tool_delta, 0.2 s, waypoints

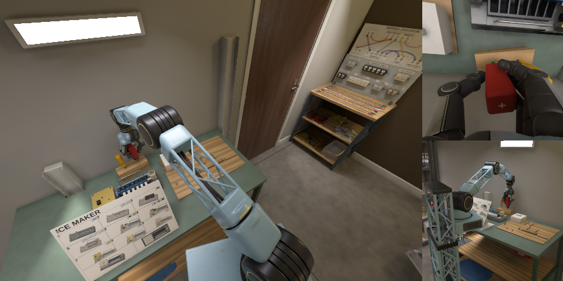R -492 763 701, -6 100 -3, -83 -7 -56, 37, tips 0 -25 175, 30 18 177, 0 36 180, -30 20 177. Base. Camera 928, 0 69 73, 100 0 0

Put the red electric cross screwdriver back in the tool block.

R500500498501500500503t500498499i500501500m500500500r500502499 B500500500
